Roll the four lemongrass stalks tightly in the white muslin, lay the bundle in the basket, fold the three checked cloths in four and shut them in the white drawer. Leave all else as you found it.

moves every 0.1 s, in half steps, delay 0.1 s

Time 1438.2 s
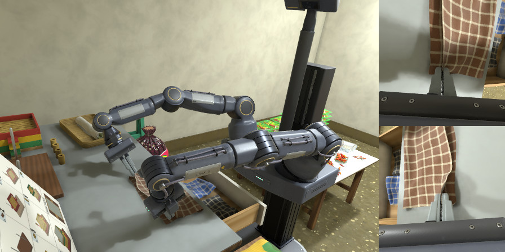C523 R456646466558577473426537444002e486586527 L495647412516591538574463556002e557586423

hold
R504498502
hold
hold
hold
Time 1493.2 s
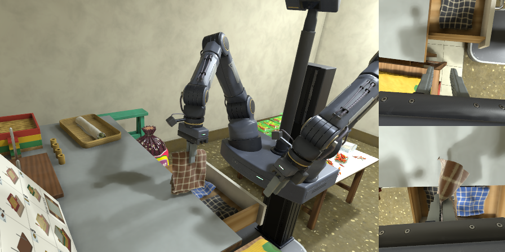C523 R509618452500599489439509579003e527527525 L568618411468594514579518559030e643521438

R511500581508500505500
R511504581508500505500
R511510581508502505500
R511516581506502505500
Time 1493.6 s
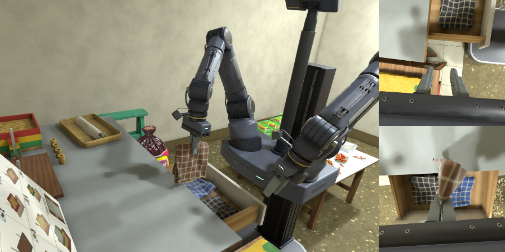C523 R511619468496600493439503579003e531522537 L568618411468594514579518559030e643521438

R511520579506500505500
R511524577506500505500
R510530571506500505500
R508538561506500505500
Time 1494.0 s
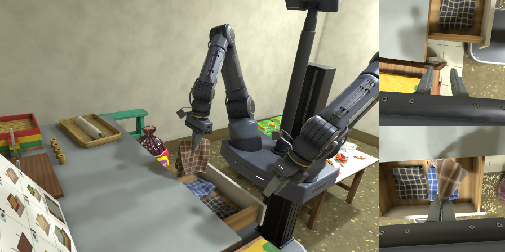C523 R513624484493600497440498580003e535520546 L568618411468594514579518559030e643521438

R506550541506500503500
R504558524506502503500
R503550512
R503532506502500502500
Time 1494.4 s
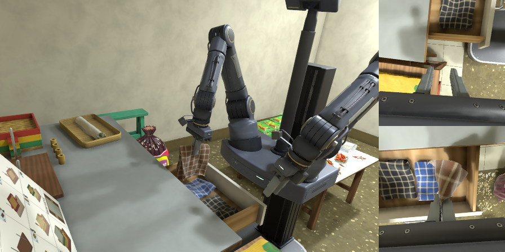C523 R514635492491600501440494580003e534520545 L568618411468594514579518559030e643521437

R501516506
R500504502
hold
hold
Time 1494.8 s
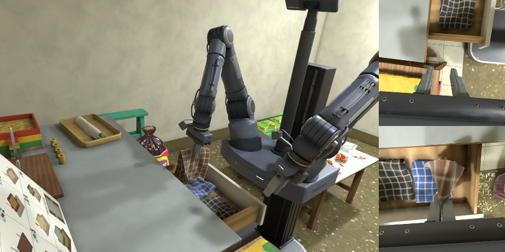C523 R514638492491600502440493580003e533521542 L568618411468594514579518559030e643521438

hold
hold
hold
R500500500
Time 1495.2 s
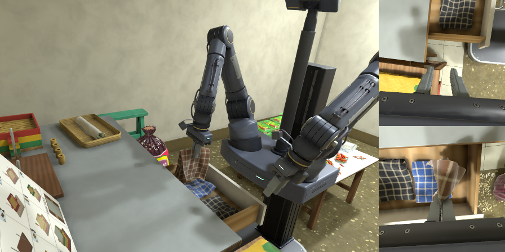C523 R514638492491600502440493580003e533521542 L568618411468594514579518559030e643521438

hold
hold
hold
hold
